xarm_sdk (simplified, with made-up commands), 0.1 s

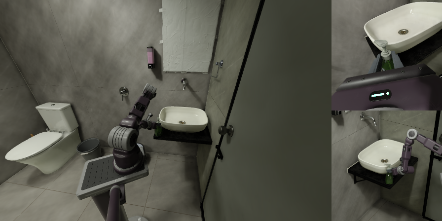R 372 423 125, 68 55 -49, 63 -78 0, 33. Camera 143 -375 683, 32 83 -46, 93 -36 0
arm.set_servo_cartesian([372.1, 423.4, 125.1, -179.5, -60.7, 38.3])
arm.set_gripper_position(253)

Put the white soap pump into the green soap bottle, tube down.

arm.set_servo_cartesian([371.8, 422.6, 123.2, -179.2, -60.9, 38.0])
arm.set_gripper_position(207)
